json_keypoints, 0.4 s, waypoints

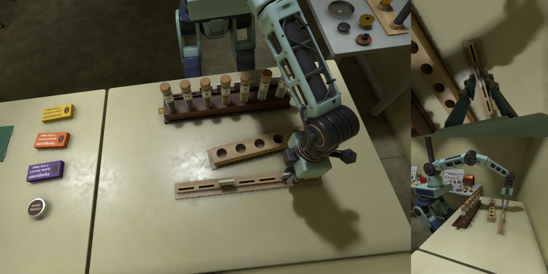R 687 135 60, 0 0 -100, 100 0 0, 23. Base. Camera 868 -79 728, -44 -3 -90, 10 99 -8
{"arm": {"points": [687.4, 134.8, 179.6, 665.5, 134.9, 59.7, 708.4, 134.7, 59.6]}, "base": [0.0, 0.0, 0.000]}

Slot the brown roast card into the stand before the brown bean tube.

{"arm": {"points": [687.1, 134.3, 176.3, 676.7, 134.6, 56.4, 696.7, 134.6, 56.3]}, "base": [0.0, -0.1, 0.000]}
